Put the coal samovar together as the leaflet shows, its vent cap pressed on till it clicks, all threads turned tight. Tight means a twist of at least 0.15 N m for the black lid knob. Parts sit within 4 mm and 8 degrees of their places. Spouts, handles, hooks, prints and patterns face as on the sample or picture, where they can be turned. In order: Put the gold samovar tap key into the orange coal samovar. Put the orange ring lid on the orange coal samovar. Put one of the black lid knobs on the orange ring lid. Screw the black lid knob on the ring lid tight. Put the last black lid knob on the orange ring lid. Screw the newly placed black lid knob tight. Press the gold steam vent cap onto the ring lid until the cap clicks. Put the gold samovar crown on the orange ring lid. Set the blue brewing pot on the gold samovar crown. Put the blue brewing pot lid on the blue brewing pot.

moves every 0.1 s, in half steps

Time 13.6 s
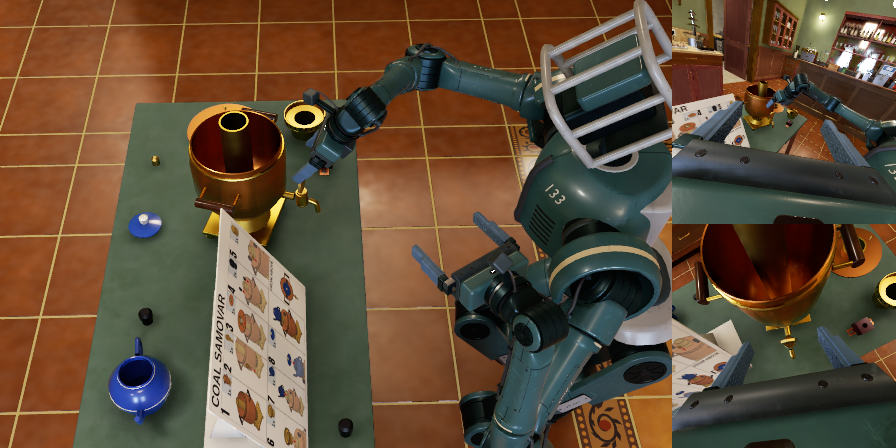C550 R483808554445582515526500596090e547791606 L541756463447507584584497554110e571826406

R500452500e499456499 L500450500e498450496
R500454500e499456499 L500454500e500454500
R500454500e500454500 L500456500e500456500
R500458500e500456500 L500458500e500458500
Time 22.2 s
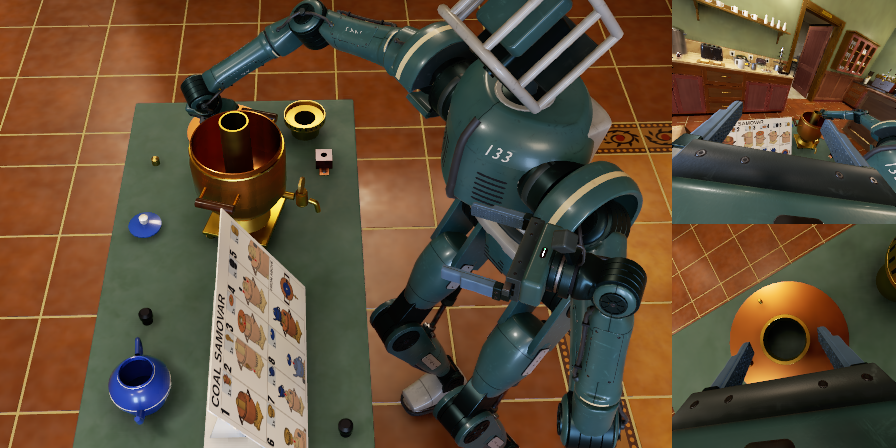C550 R431859636514587548596500472090e488774620 L540727435410507543543497590110e596798403

R505532510
R502522507
R502512504
R500506503
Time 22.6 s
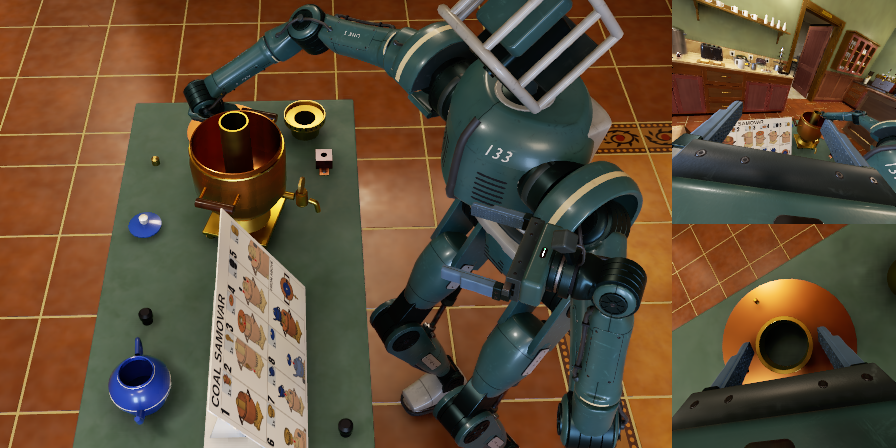C550 R432863638514587548596500472090e488776618 L540727435410507543543497590110e596798403

R500502500499500499500
hold
R499500499500500500460
R500500500500500500460
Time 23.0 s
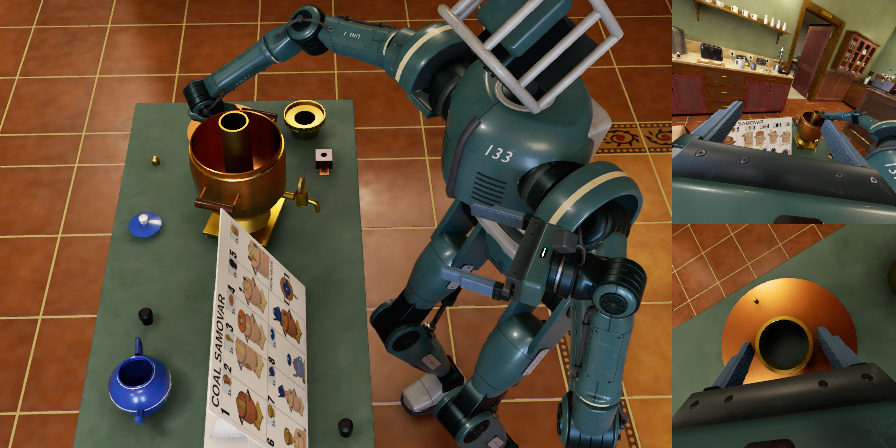C550 R432864638514587548596500472084e487776618 L540727435410507543543497590110e596798403

R500500500500500500460
R500498500500500500460
R500498500500500500460
R500498500500500500490
R500498500500500500490
R500498500500500500490
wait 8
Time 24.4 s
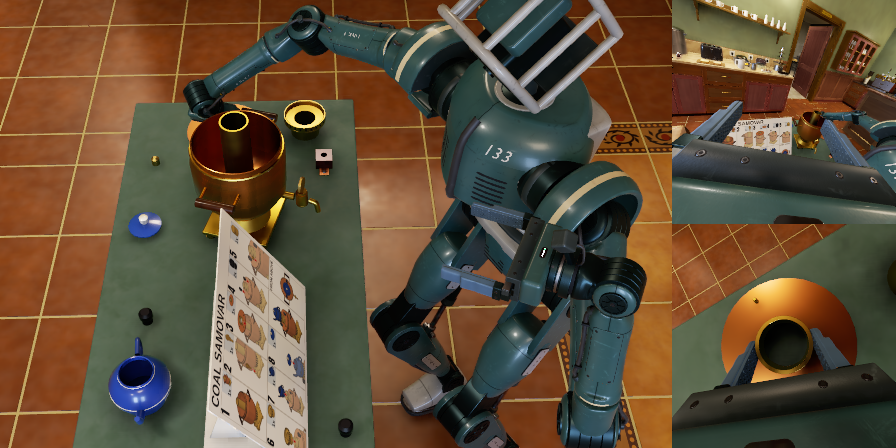C550 R432864638514587547596499472071e487776618 L540727435410507543543497590110e596798403

R500482500
R500464500
R498438496501492501500
R497420492500484500500
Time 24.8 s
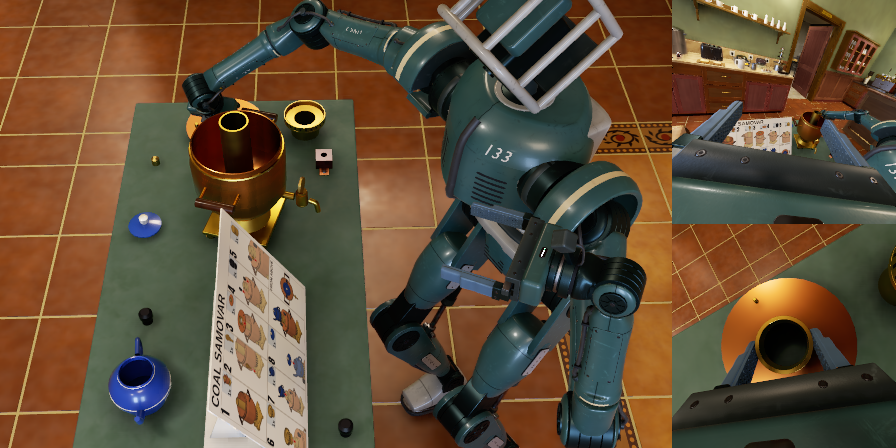C550 R432857637513587548597500474071e489773621 L540727435410507543543497590110e596798403

R494420489500474500500
R492430488500466500500
R492442488500462500500
R493444490500460500500
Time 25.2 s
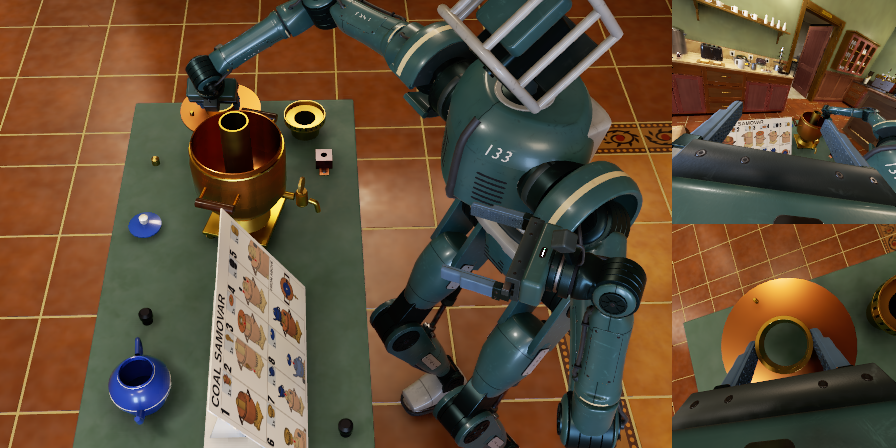C550 R430842635502587549600500497071e496766628 L540727435410507543543497590110e596798403

R493446490500462500500
R492446488500462500500
R492446488500462500500
R492444488500460500500
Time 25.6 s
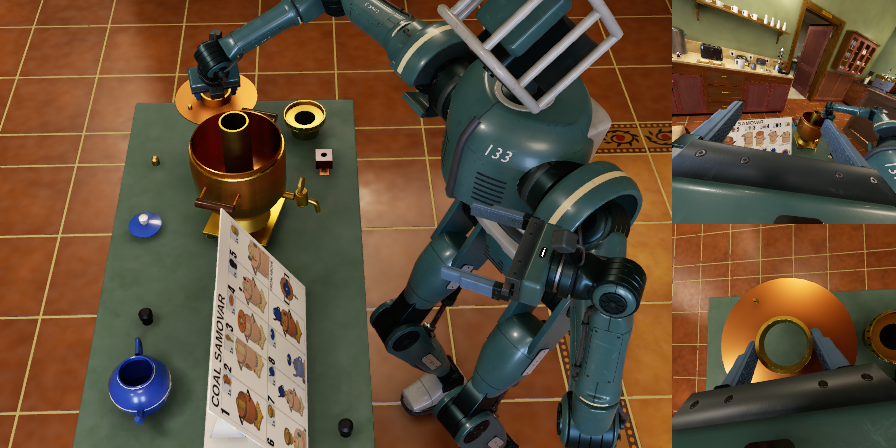C550 R429831633488587548597500525071e502762634 L540727435410507543543497590110e596798403

R494446486500462500500
R495446485500462500500
R495446482500462500500
R498446482501460499500
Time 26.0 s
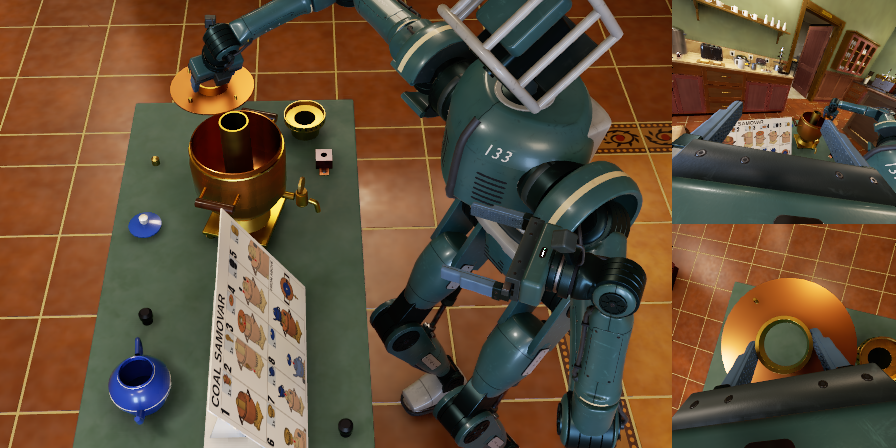C550 R428820630475587543586500551071e508759637 L540727435410507543543497590110e596798403

R499446480500460500500
R501446479500462500500
R502448477500462500500
R503450476500462500500
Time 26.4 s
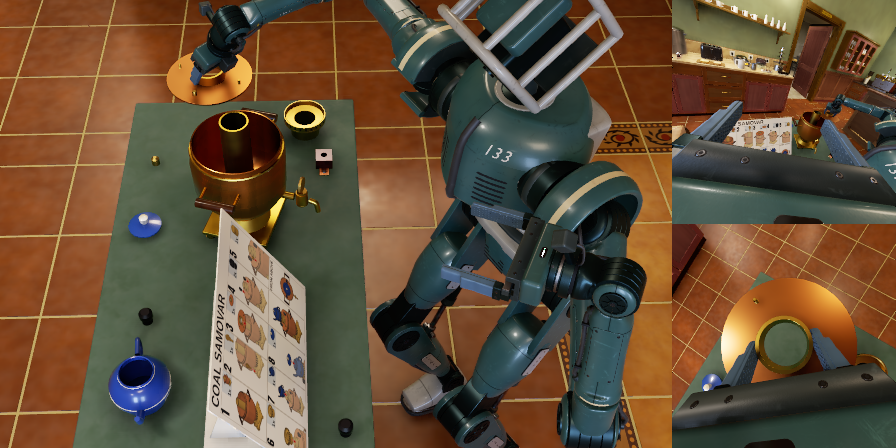C550 R428810625464587534568499573071e514757640 L540727435410507543543497590110e596798403

R506450473500462500500
R507450471499462499500e523502510
R512452470499462499500
R513454468500462500500
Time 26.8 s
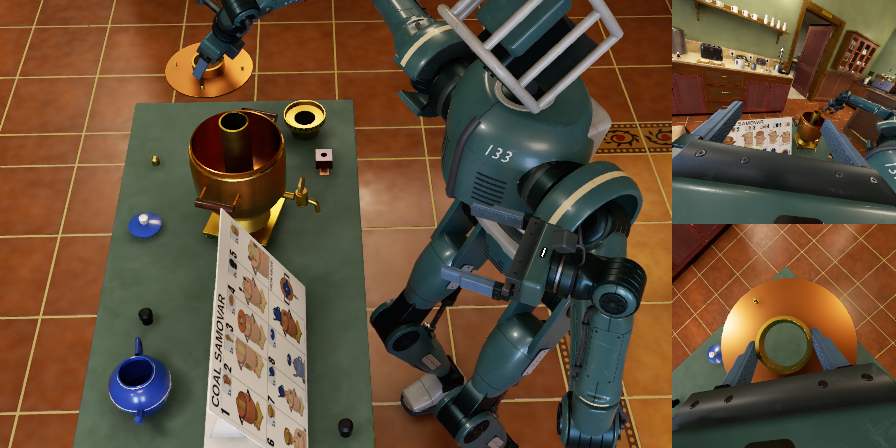C550 R429800620456587522545500589071e519757642 L540727435410507543543497590110e596798403

R516456465500460500500
R517456464500460500500
R517458464499462501500
R520462461499462501500
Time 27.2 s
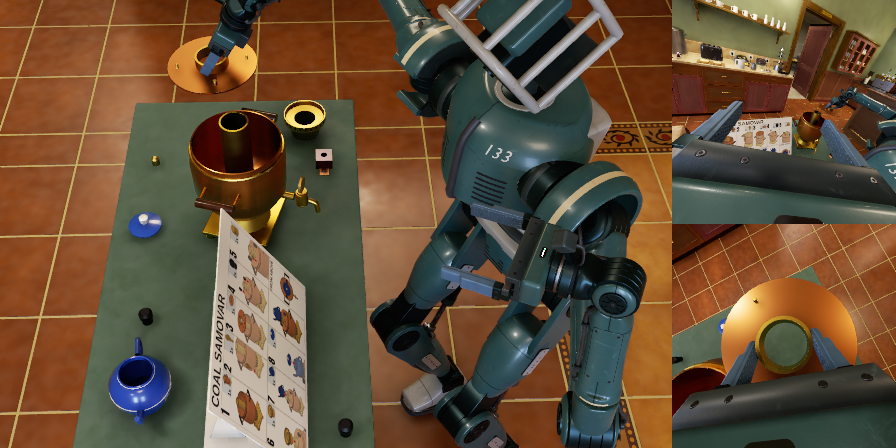C550 R433791613451587509518499598071e524756644 L540727435410507543543497590110e596798403

R520464458500462500500
R520466455500460500500
R519470453500460500500
R521472451500462500500e497508500
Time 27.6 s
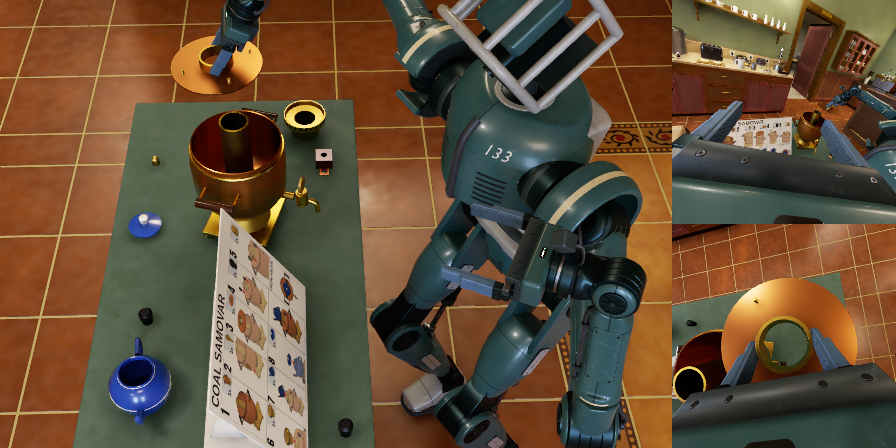C550 R436785603451587495489499599071e525756644 L540727435410507543543497590110e596798403

R521476448500462500500e493512499
R519480447500460500500
R519486447500460500500
R519488447499462499500
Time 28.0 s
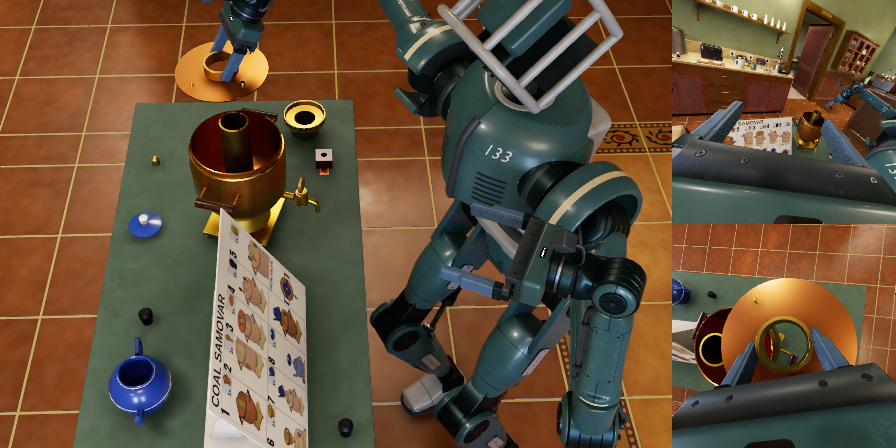C550 R440781593454587482462499592071e523758644 L540727435410507543543497590110e596798403

R519492444499462499500
R518494443500462500500
R518496443499460501500
R518498443499462501500
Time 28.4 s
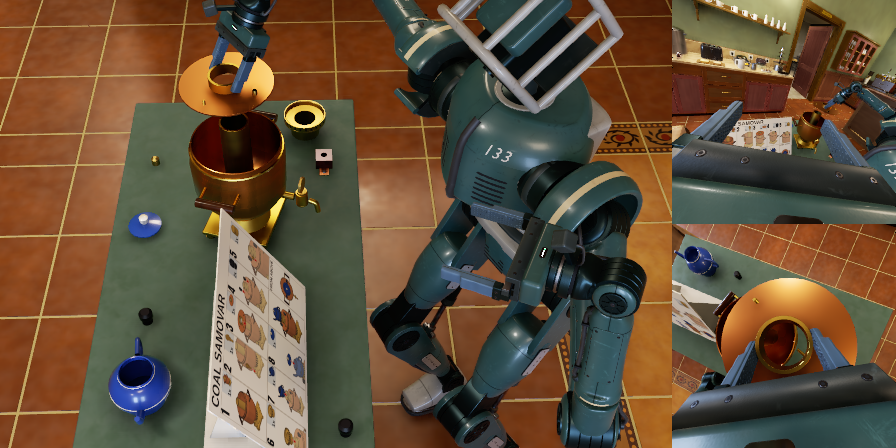C550 R444780581461587470438499578071e520758642 L540727435410507543543497590110e596798403

R519502436500464500500
R519506430500466500500
R514510434500476500500
R509512449500488500500
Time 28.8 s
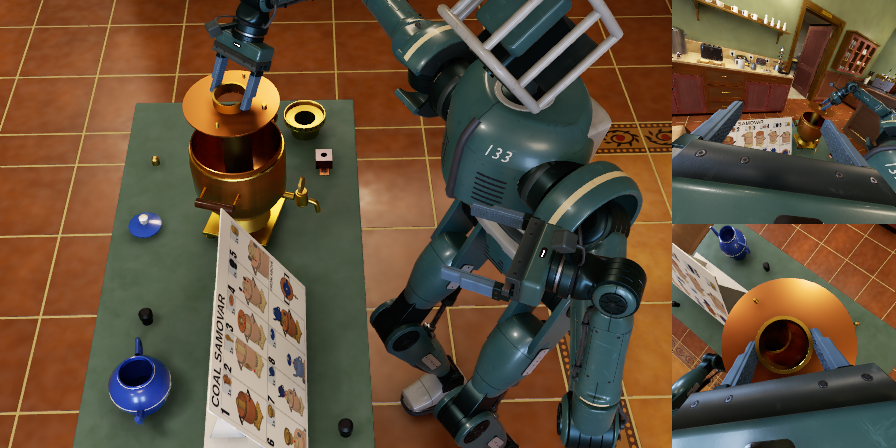C550 R447781567469587462421499562071e513758640 L540727435410507543543497590110e596798403

R504510466
R499508483
R500504494
hold
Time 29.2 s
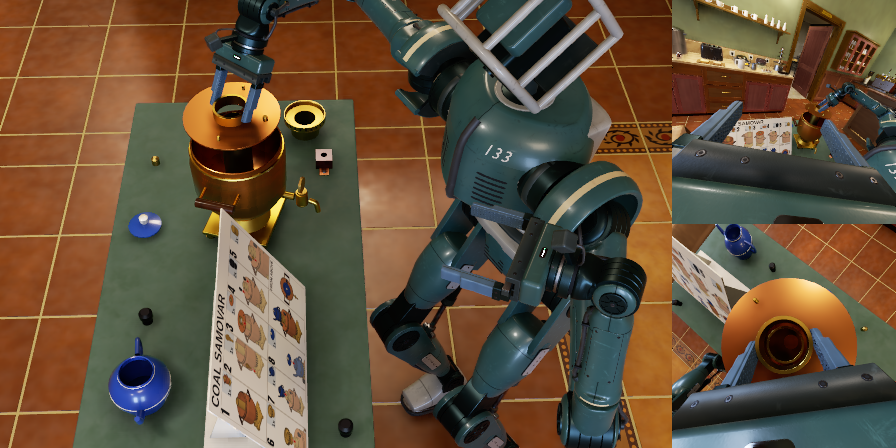C550 R448784562470587461420499560071e510758638 L540727435410507543543497590110e596798403

hold
hold
hold
R501504501499500501500
R504512501
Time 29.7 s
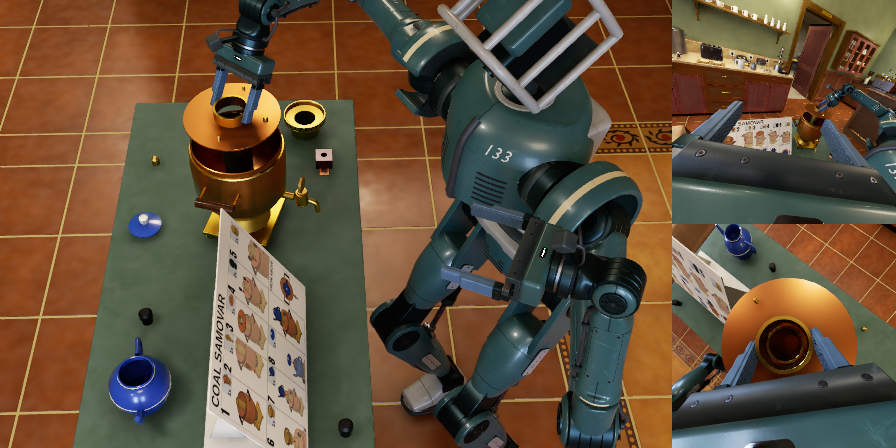C550 R448785562469587461420499561071e511758639 L540727435410507543543497590110e596798403

R504518501499502501500
R503516500
R500514500
R500510500
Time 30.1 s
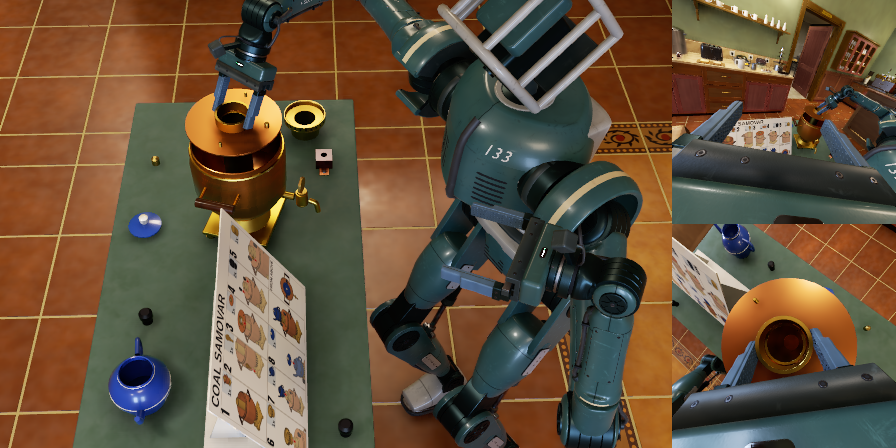C550 R448788562469586461421499561071e513758640 L540727435410507543543497590110e596798403

hold
R501500501
hold
hold
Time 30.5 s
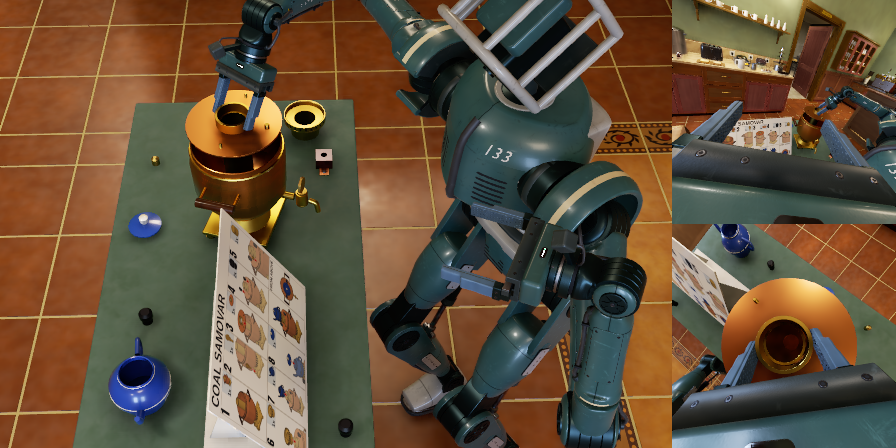C550 R448789563469586461421499561071e513758640 L540727435410507543543497590110e596798403

R501512499
R501528499
R501544501
R501548501
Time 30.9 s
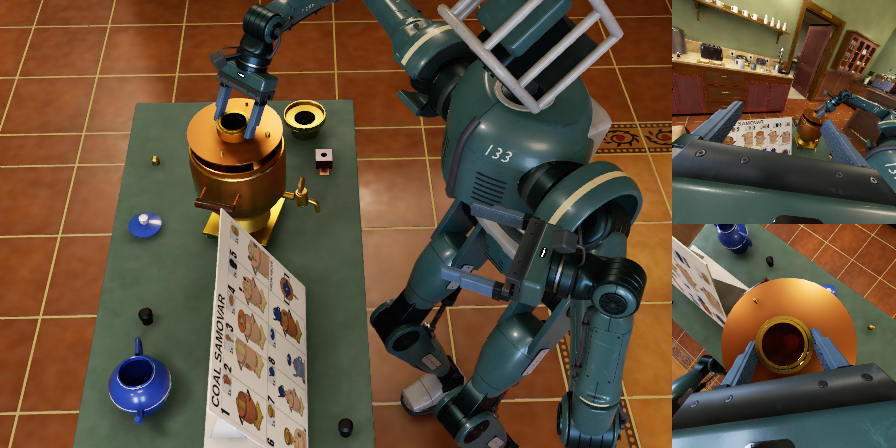C550 R448796563469586461421499561071e514757640 L540727435410507543543497590110e596798403

R501540501
R500526500
R501512501
hold
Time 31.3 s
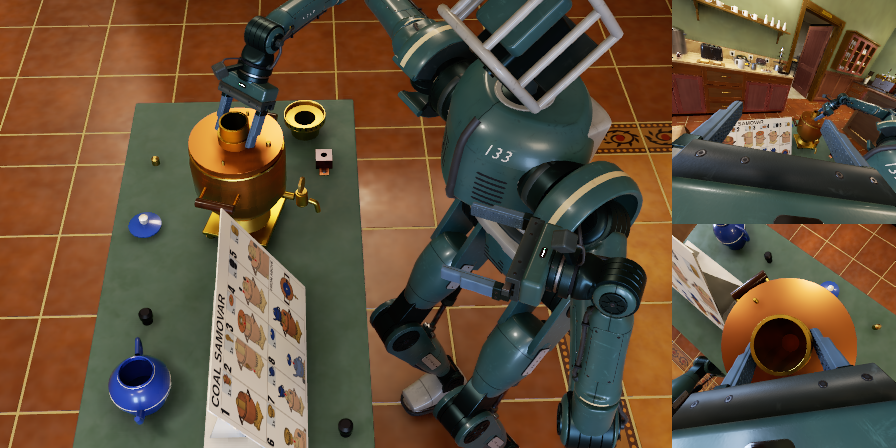C550 R448801563468586461421499561071e515757640 L540727435410507543543497590110e596798403

hold
hold
R500498500
R500500500500500500515
hold
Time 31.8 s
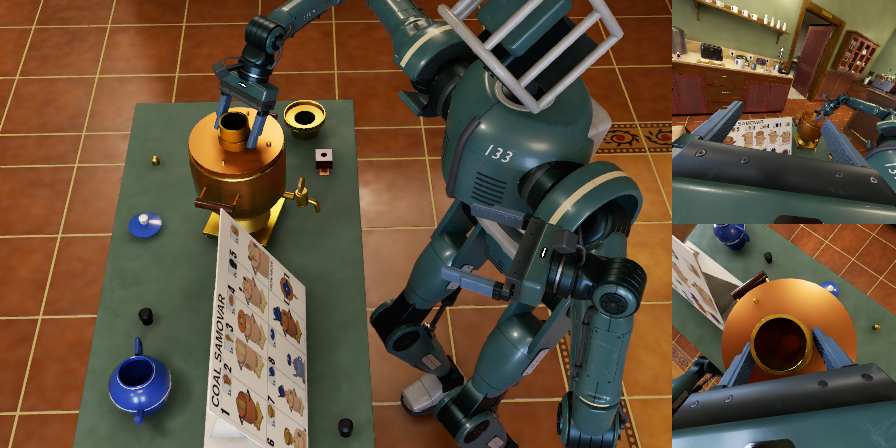C550 R448801563468586460421499561081e515757641 L540727435410507543543497590110e596798403

R500500500
R500500500500500497500
hold
hold
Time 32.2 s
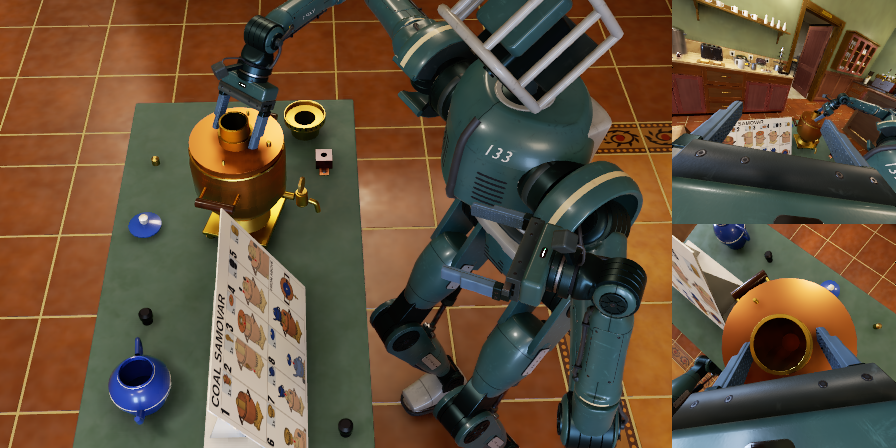C550 R448801563469586460421499561086e515757640 L540727435410507543543497590110e596798403

hold
hold
hold
R500502500
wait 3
R503488503
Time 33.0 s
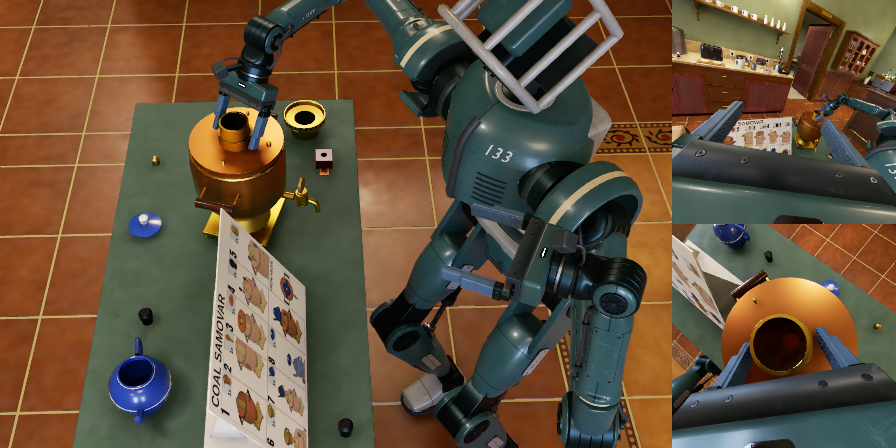C550 R448801563469586460421500561086e515757640 L540727435410507543543497590110e596798403

R505474507
R509458511e509506505
R510450512
R512446514
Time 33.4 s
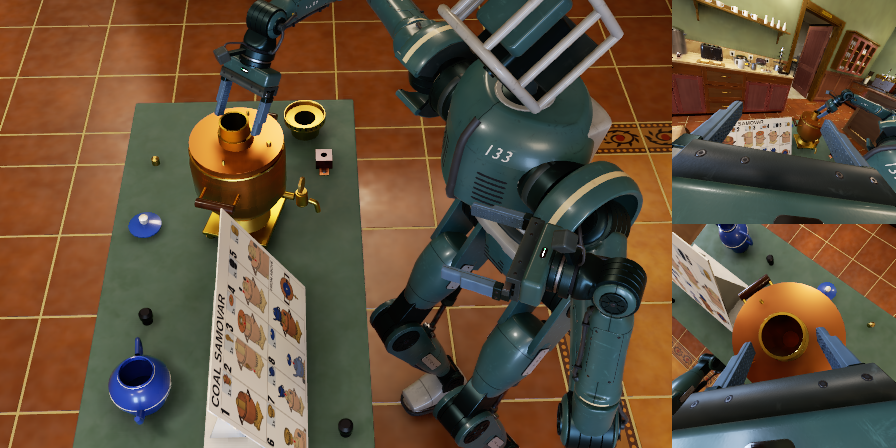C550 R450793564469586460421499561086e516758641 L540727435410507543543497590110e596798403

R509444514500500500460
R506436508
R504430501501502499500
R501438496
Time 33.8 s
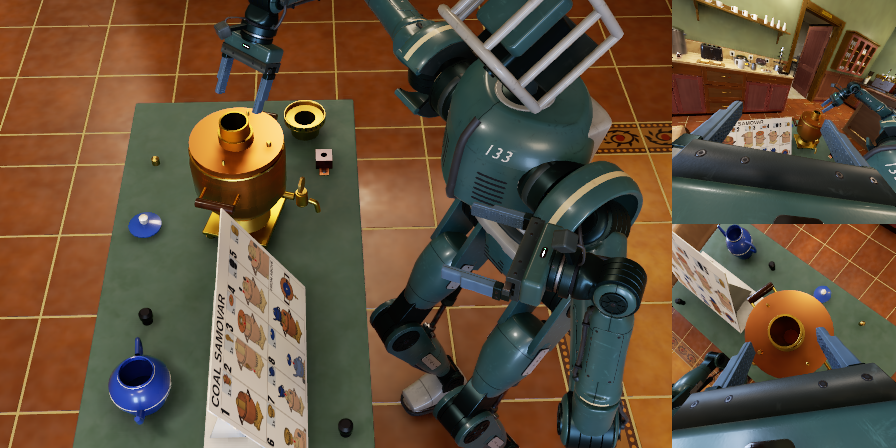C550 R452779566469587461421500562086e515758641 L540727435410507543543497590110e596798403

R500452492
R498470493
R498484496
R499492499
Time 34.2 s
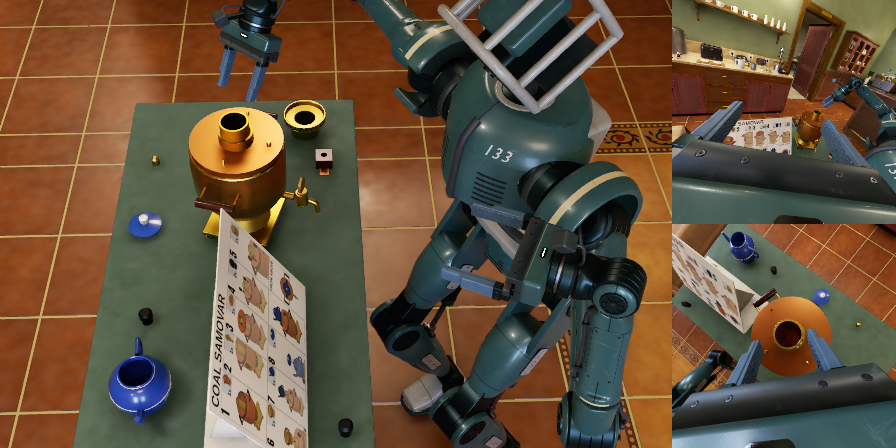C550 R451773565469587461421500562058e511758639 L540727435410507543543497590110e596798403

hold
hold
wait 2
B502504505
B506511515
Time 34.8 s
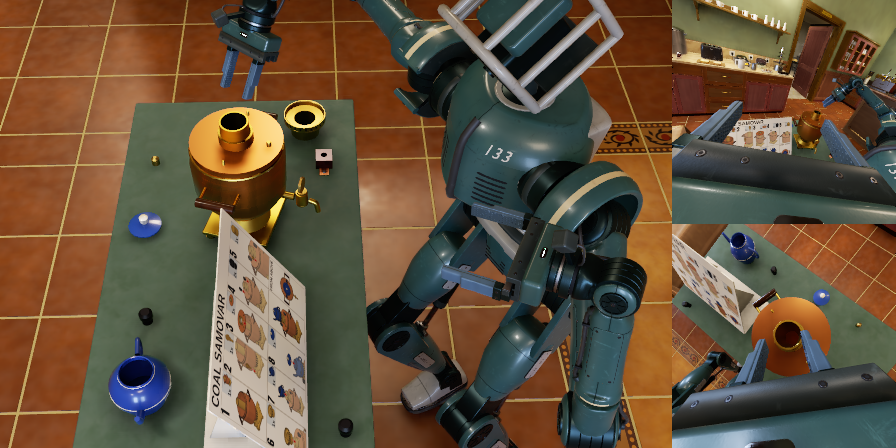C550 R451773565469587461421500562046e511758638 L540727435410507543543497590110e596798402

B510519526
R500500494501500499500 B514526536
B517531543
B519534548
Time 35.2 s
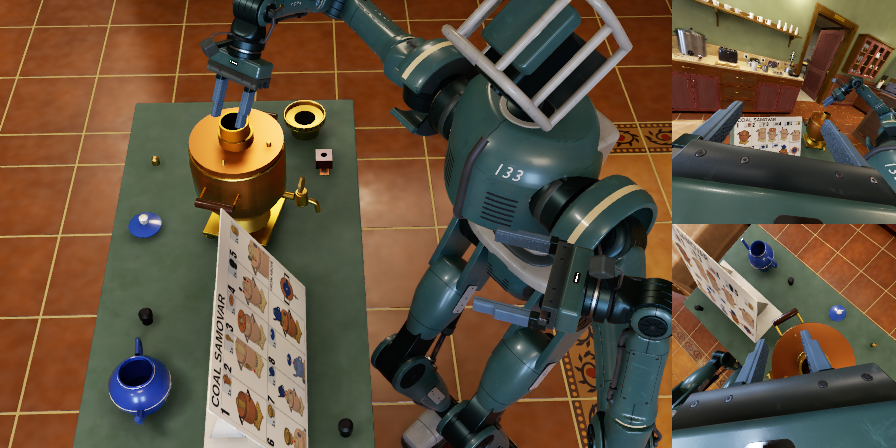C550 R448773540473587458416500554046e500758619 L550727420406507534534497594110e608798393

R501498499 B519535549
B518535548
B516532543
B514527538
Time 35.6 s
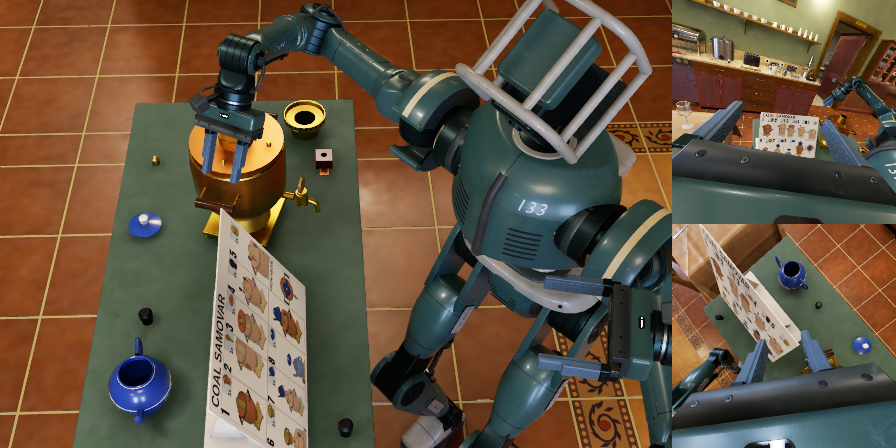C550 R449773505479587455409500542046e489758591 L566727399402507521521497598110e627798381

B512520530
B508513519
B503505508
hold
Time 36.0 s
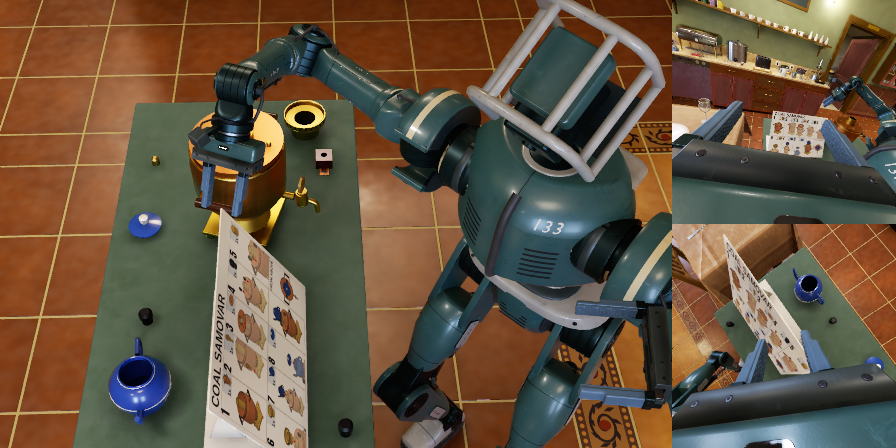C550 R450773489482587454407500536046e486758577 L574727391401507515514496599110e636798377

hold
hold
hold
hold
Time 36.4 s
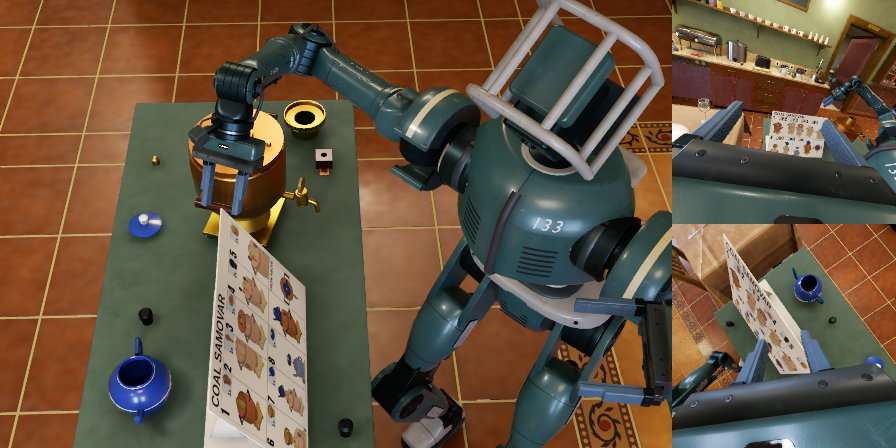C550 R450773490482587454407500536046e486758578 L574727392401507515515497599110e636798377

hold
R492510503
R480522506
R464540513501502499500
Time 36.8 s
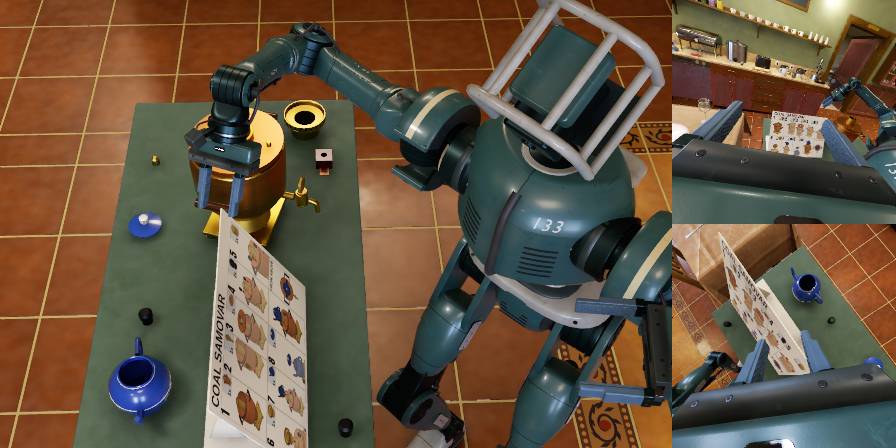C550 R448776491482587454407500536046e486758578 L574727392401507515515497599110e636798377

R450556519503504500500
R437568521504504498500
R430572522504506498500
R426574521504506498500
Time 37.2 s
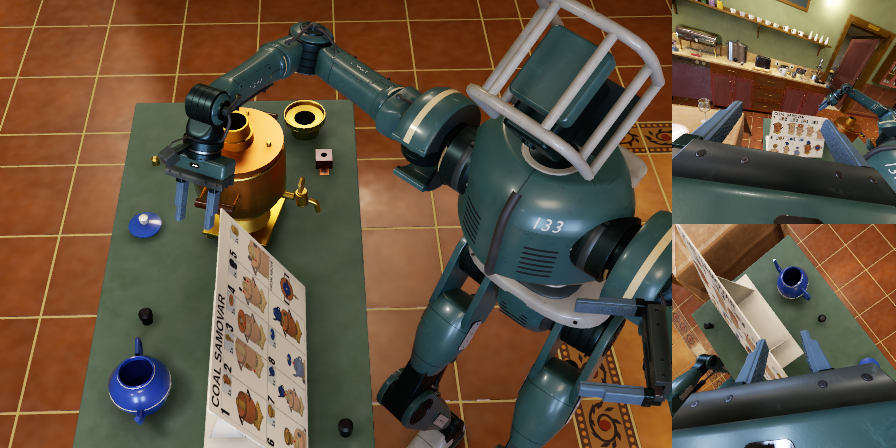C550 R436788495482588457408501539046e487757579 L574727392401507515515497599110e636798377

R424574520504506498500
R427574517504506498500
R430578514506506500500
R435584508506506500500
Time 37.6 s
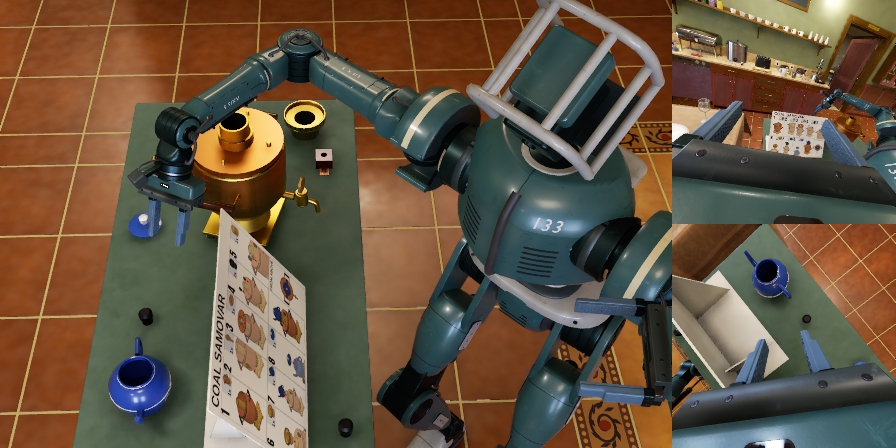C550 R421803499482590460410500543046e483759575 L574727392401507515515497599110e636798377

R443590502504506498500
R453594498504506498500
R460596493504506498500
R466598487504506498500
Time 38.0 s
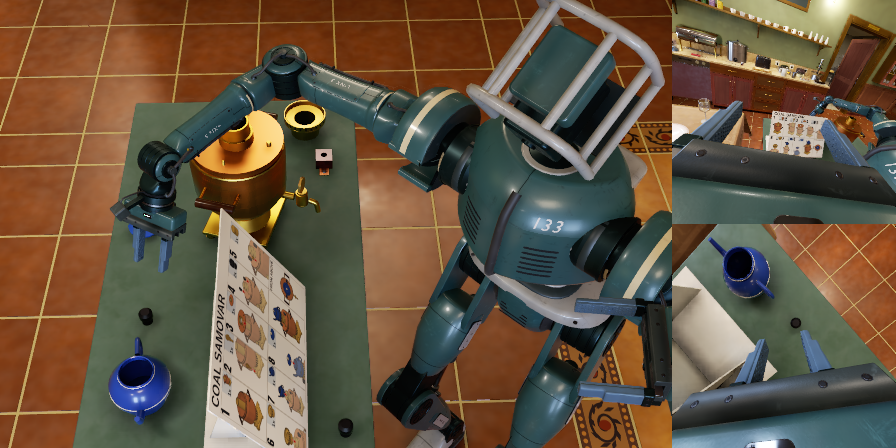C550 R409825498482592464412501547046e476763567 L574727392401507515515497599110e636798377

R471600484504508498500
R475596483504506498500
R481590485504506498500e477526454
R485570486
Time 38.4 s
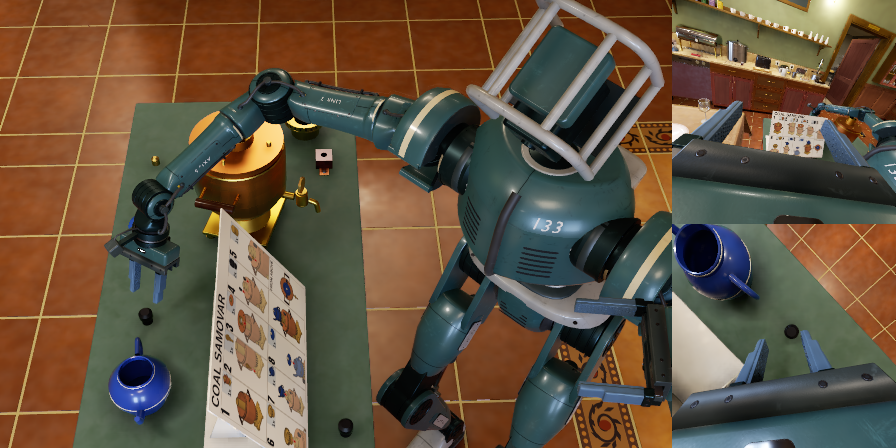C550 R405845495482593468414501551046e471769557 L574727392401507515515497599110e636798377

R490548490
R497530494
R497518497
R500508497
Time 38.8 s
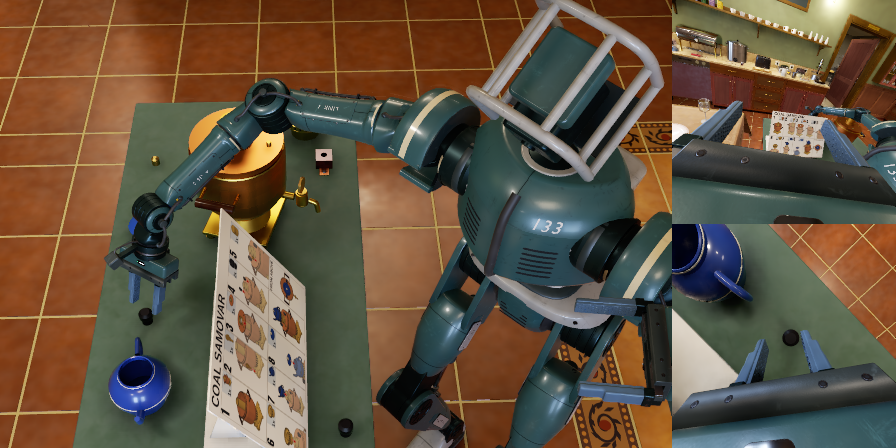C550 R404851494482593468414501551046e469772553 L574727392401507515515497599110e636798377

hold
R500500500
hold
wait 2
R497504509
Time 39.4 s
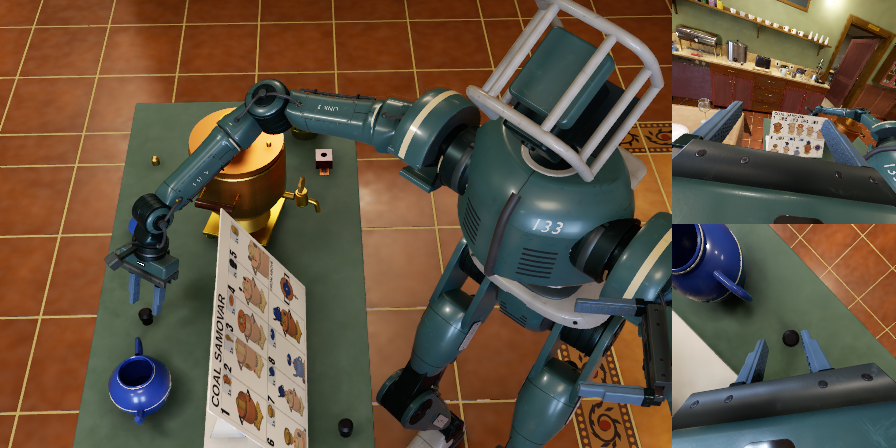C550 R404851494482593468414501551046e469772553 L574727392401507515515497599110e636798377

R494512516
R492530512501500501500
R493544502
R494544495
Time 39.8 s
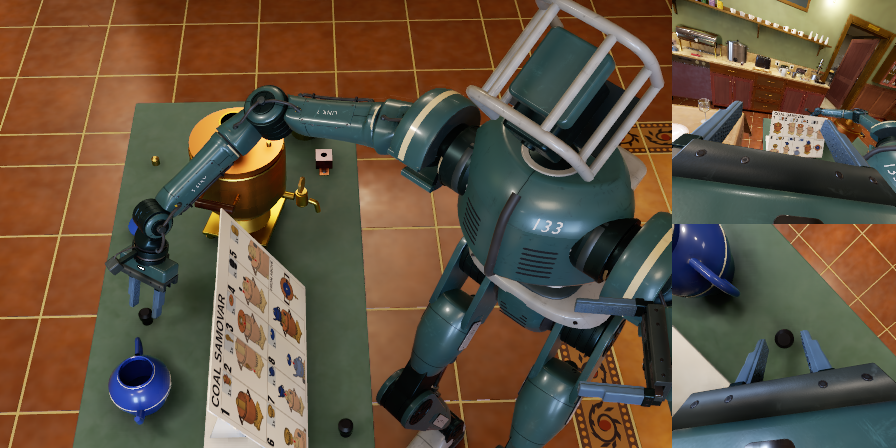C550 R402858495481593468414500551046e469774551 L574727392401507515515497599110e636798377

R495534493
R497522494
R499514499
R499508499
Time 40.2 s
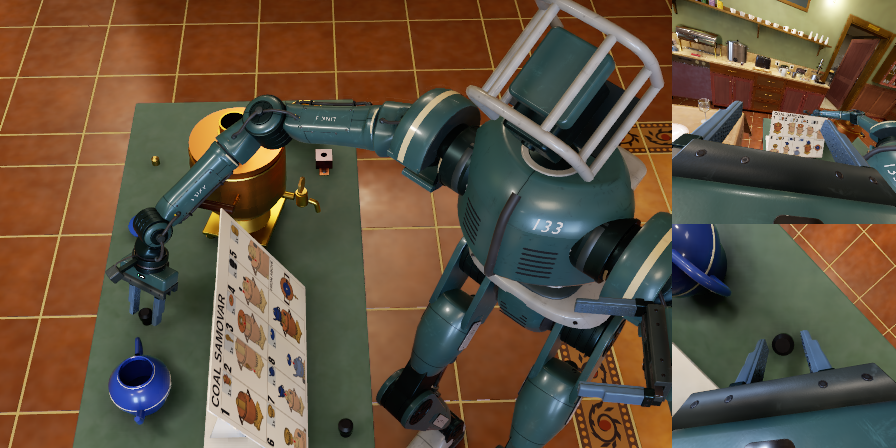C550 R401862495481593468414500551046e468777548 L574727392401507515515497599110e636798377

hold
R500500500
R500498500500500500460
R500498500500500500460
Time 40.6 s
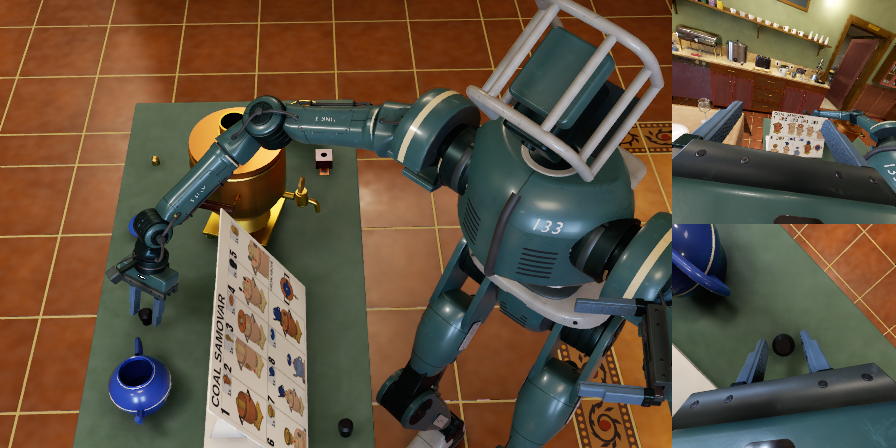C550 R401862494481593468414500551040e468777548 L574727392401507515515497599110e636798377

R500500500500500500460
R500500500500500500464
hold
hold
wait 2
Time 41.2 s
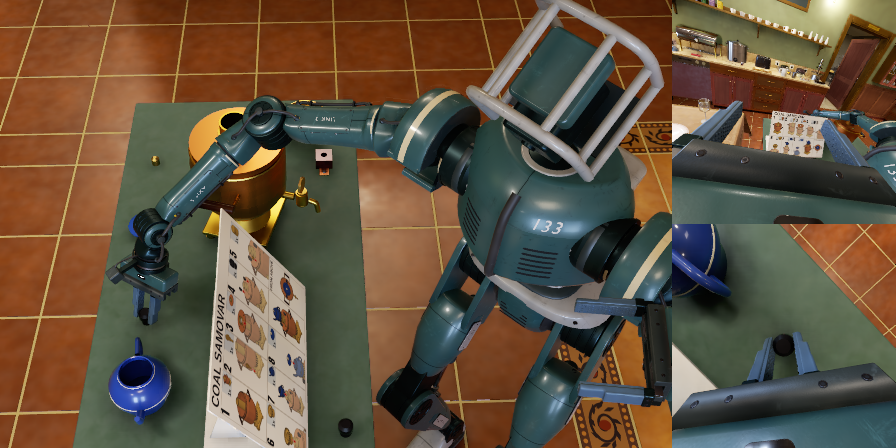C550 R401862494481593468414500551026e468777548 L574727392401507515515497599110e636798377

R500486500
R500468500
R504442496500504500500
R510424490500508500500
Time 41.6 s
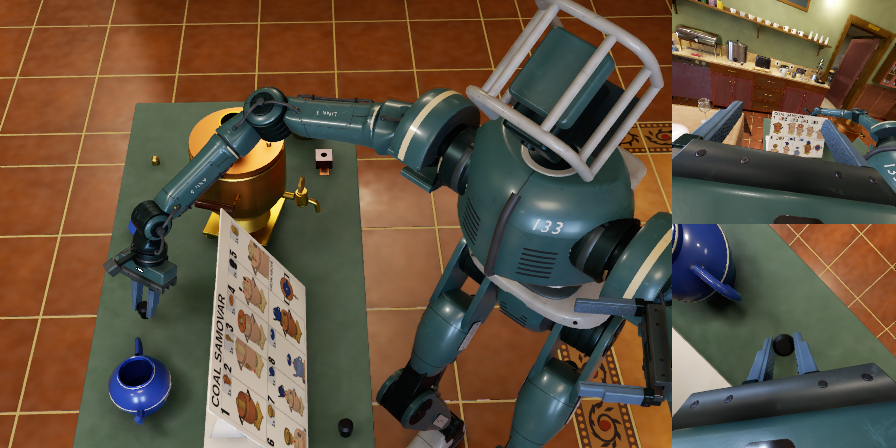C550 R402856494481593469414500552026e469774550 L574727392401507515515497599110e636798377

R512406484500516500500
R515400478500522500500
R520396475500526500500
R526398475500526500500
